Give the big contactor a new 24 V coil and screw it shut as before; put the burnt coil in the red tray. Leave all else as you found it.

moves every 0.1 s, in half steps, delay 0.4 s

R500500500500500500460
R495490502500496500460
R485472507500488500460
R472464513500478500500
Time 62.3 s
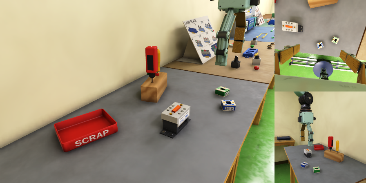C525 R579553418500600500562500578176e654385383

R461464519500468500460
R455472522500464500460
R455474522500464500460
R455476524500464500460
R455478524500464500460
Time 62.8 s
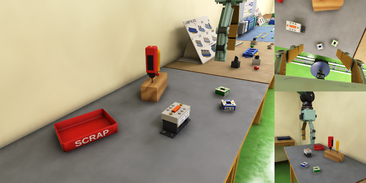C525 R574547420500600500552500586145e655384383

R455482522500464500470
R455482522501464503500
R455482524501464503500
R455484524501464503500
R453486523501464503500
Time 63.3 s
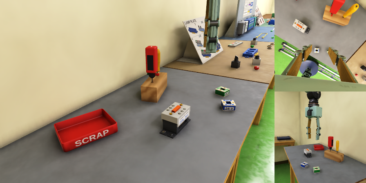C525 R561540427501600499515501599065e649390386

R455486522502464501500
R455486524502464501500
R454486521501464503500
R455488522501464503500
R455488524501464503500
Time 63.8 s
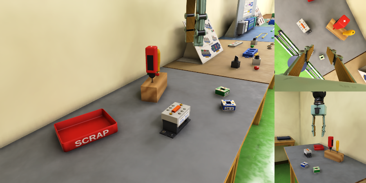C525 R549535433501600500483501598064e644395389

R455490524499464502500
R455490522499464502500
R455492522501464503500
R455494524501464503500
R453496523501464503500
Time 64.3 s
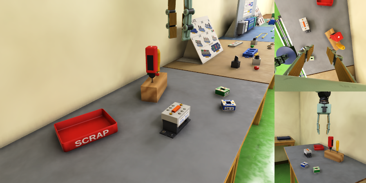C525 R535531440501600499446501584064e635406393

R453498523501464503500
R455498522501464503500
R455502524501466503500
R460512521501470503500
R466522517502474501500
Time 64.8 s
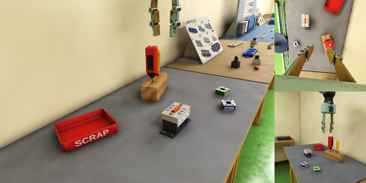C525 R523529446501600499420501560064e627419397

R479526511502484501500
R490526505501494503500
R499516502
R500510500
hold
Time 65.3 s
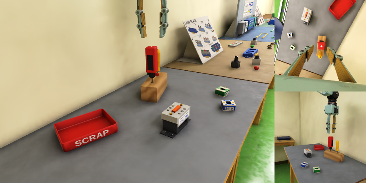C525 R513532451501600500407501537064e619434401

hold
hold
hold
R500504500
R501526498500498500500
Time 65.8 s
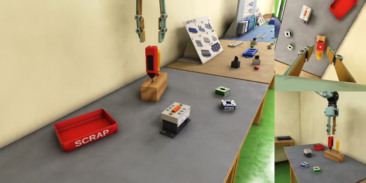C525 R513535451500600500407500536064e619433401

R499552497
R501576498
R503586499
R503594499
R502594501
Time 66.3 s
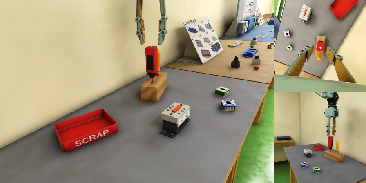C525 R513540450500600500407500535064e618434401

R502584501
R500566500
R492536503
R485512507
R482500508
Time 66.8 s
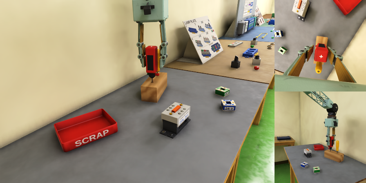C525 R514563450501600500407501535064e615441403

R483498506
R488502504
hold
hold
hold
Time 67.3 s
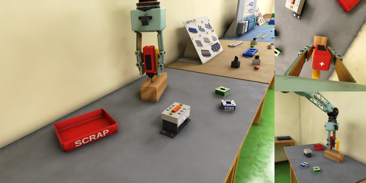C525 R511570451500600500407501535065e612448404

hold
R510484495
R521472491500500500466
R518474492
hold
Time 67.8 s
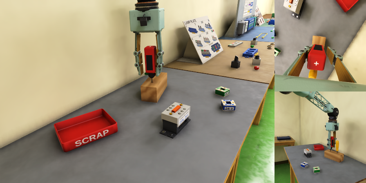C525 R510570452500600500407500535064e612450404

hold
hold
hold
hold
hold
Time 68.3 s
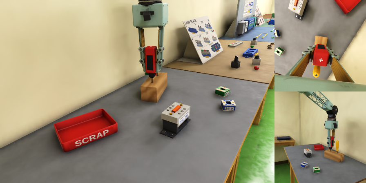C525 R512566451500600500407499535041e614443403

hold
hold
hold
hold
hold
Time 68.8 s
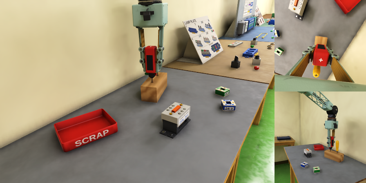C525 R512566450500600500407500536041e614443403

hold
hold
hold
hold
hold
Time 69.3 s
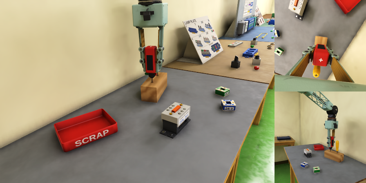C525 R512566450500600500407500536041e614443403

hold
hold
hold
R500472500
R500440500
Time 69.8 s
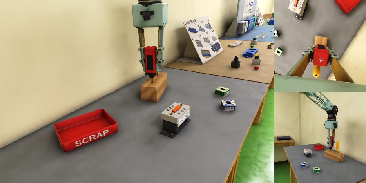C525 R512566450500600500407500536041e614443403

R500408500
R501400496
R513414471
R522434442
R530456420
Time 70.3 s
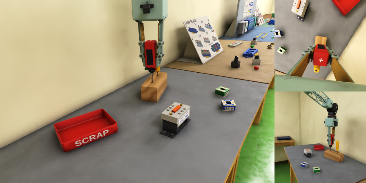C525 R512557451500600500407500535041e615441403

R537470409
R538482405
R538488405
R538494405
R538498405496498499500
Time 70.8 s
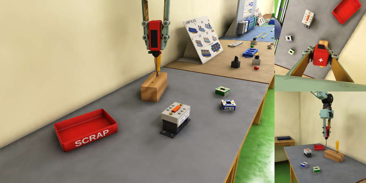C525 R519539434499600501407498536041e624418391

R537508407
R536516411
R527528429
R520534454
R508532479
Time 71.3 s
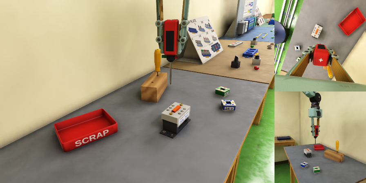C525 R528538411498600501406498535041e631405379

R502522494498500499500
R499512502
R499506502
R500502500
hold
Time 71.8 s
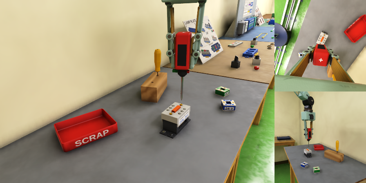C525 R534546397499600500406499535041e632400371

hold
hold
R502502501
R501506503
R499510502
R500510500
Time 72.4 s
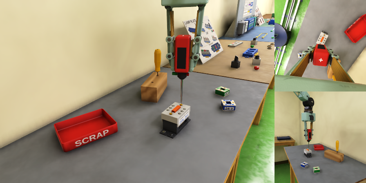C525 R533548397499600500406499535041e631401371

R500514500
R501516498
R500516500
hold
hold
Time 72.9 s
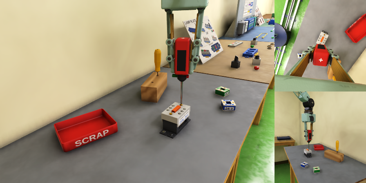C525 R533550397499600500406499535041e630402371

hold
hold
hold
hold
hold
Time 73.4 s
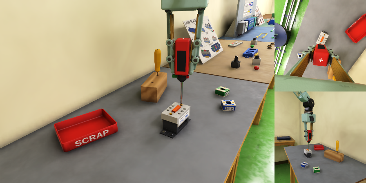C525 R533550397499600500406499535041e630402371

hold
hold
R501518498
hold
hold
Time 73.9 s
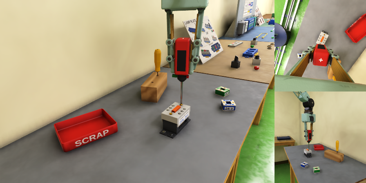C525 R533550397499600500406499535041e630403371

R500518500
R500518500
hold
hold
R501518498
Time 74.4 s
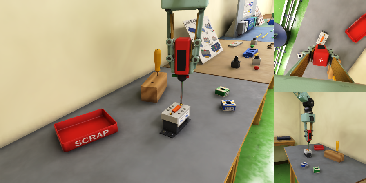C525 R533550397499600501406499535041e630402371

hold
hold
R500518500
hold
hold
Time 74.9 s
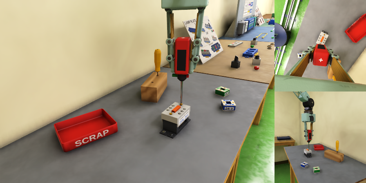C525 R533550397499600501406499535041e630402371

R501518498
hold
hold
hold
R500516500
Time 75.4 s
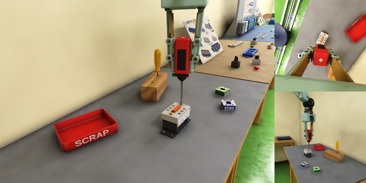C525 R533549397499600500406499535041e631402371

hold
hold
hold
hold
hold
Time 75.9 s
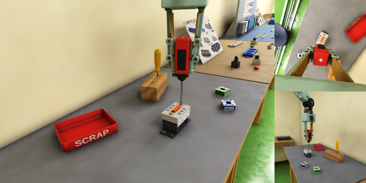C525 R533549397499600501406499535041e630402371

hold
hold
R503506499
R503494499
R500482500
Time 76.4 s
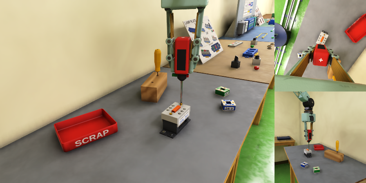C525 R533549397499600500406499535041e630402371

R495472496
R478466473
R460470448
R451490439
R452516441
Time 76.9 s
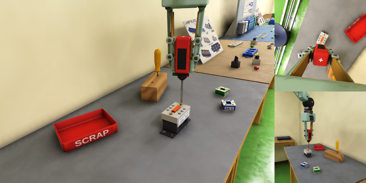C525 R533547397499600500406499535041e632401371

R470524465
R491520490
R501510503
R503504503
hold
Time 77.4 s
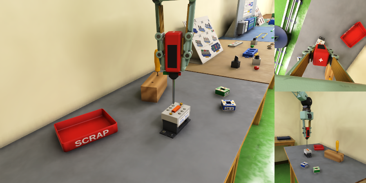C525 R523545383501600501406500535041e625407363

hold
hold
R500504500
R500510500
R500512500
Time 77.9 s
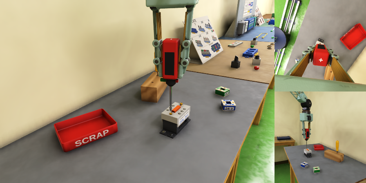C525 R523548383499600500406499535041e625406364

R500510500
R500512500
R500516500
R500518500
hold
hold
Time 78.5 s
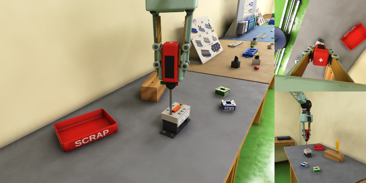C525 R523550383499600500406499535041e624408364

hold
hold
hold
hold
hold
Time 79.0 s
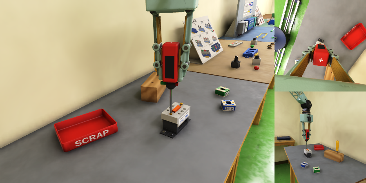C525 R523550383499600500406499535041e624408364

hold
hold
hold
hold
R500520500
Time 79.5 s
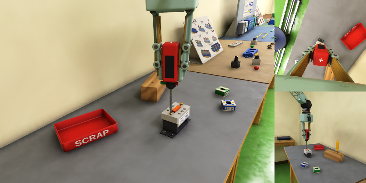C525 R523550383499600500406499535041e624408364

hold
R500520500
hold
hold
R500520500
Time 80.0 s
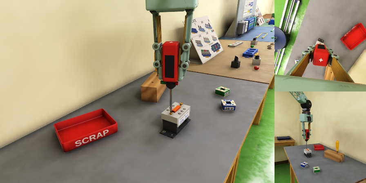C525 R523550383499600500406499535041e624408364

hold
R500520500
hold
hold
R500520500
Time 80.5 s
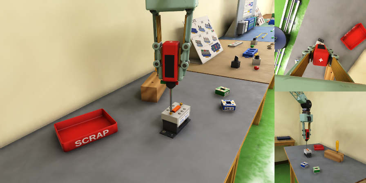C525 R522549383499600500406499535041e624408364

hold
R501520498
hold
R500518500
hold
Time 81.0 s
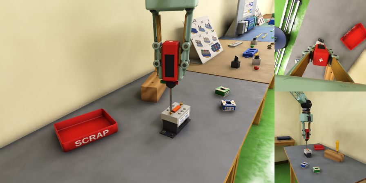C525 R522549383499600500406499535041e624408364

hold
hold
hold
hold
hold
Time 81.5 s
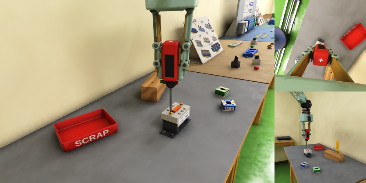C525 R522549384499600500406499535041e624408364

hold
R501508498
R501496498
R502484501
R500472504
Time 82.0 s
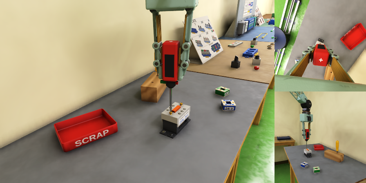C525 R522549383499600500406499535041e624407364

R497460520
R493456542
R489460569
R486468589
R484476599
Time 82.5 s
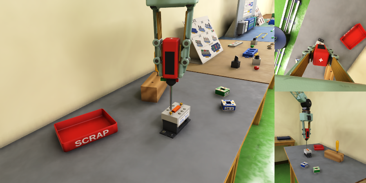C525 R523546384499600500406499535041e626406364

R483480601
R483486601
R484492603
R484496603
R483500602
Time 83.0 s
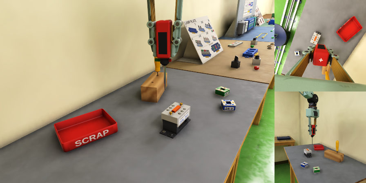C525 R519536406500600499406500535041e625411377

R483508602
R485516597
R488528577
R490534554
R495530526
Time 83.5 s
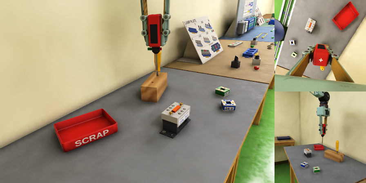C525 R515534432500600499406500535041e622421390

R498522506
R501512498
R501504498
R501500498
hold
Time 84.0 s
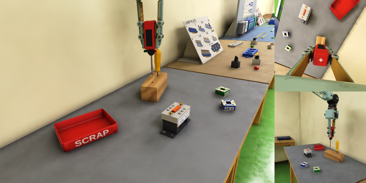C525 R512542450500600499406500535041e618435401

hold
R501510503
R502522505
R503526503
R502522501
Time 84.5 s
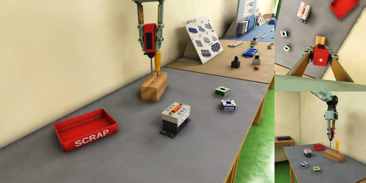C525 R512544450499600500406499535041e618434401

R500526500
R498536499
R500544500
R500546500
R500548500
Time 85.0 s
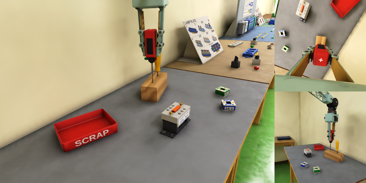C525 R513550451499600500406499535041e617436402

R500540500
R500524500
R500512500
hold
hold
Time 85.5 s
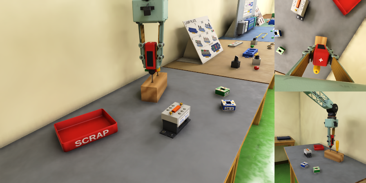C525 R513564451499600500406499535041e615442403

hold
R500500500500500500523
hold
hold
hold
hold
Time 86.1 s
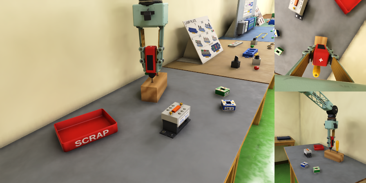C525 R512566451499600500406499535041e614443403

hold
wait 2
R500478500
R500450500
R503420499
R502408501
